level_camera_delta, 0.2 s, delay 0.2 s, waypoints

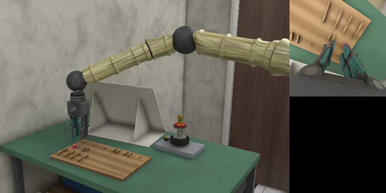R -278 533 1331, 1 100 -1, -94 2 35, 26. Base. Camera 614, 0 27 96, 100 0 0

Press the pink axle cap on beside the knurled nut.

R480515510501502501500 B500500500
